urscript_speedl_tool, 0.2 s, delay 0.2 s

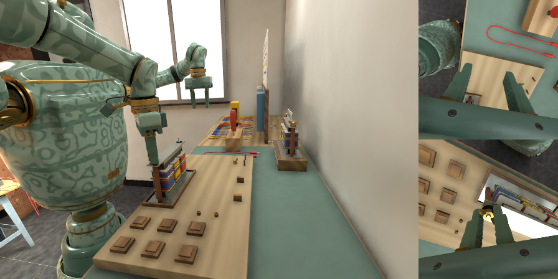R -158 185 483, 0 100 1, -42 -1 91, 17. L -45 110 885, 0 100 -1, 98 -1 -22, 48. Base. Camera 348, -2 29 96, 100 7 0

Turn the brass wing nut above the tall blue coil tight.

speedl(in_tool([0.002, 0.002, 0.000, -0.01, -0.02, -1.83]), a=5) # right
rq_move(153) # right
speedl(in_tool([0.000, 0.000, 0.000, 0.00, 0.00, 0.00]), a=5) # left
rq_move(143) # left
set_base([0.000, 0.000, 0.00])
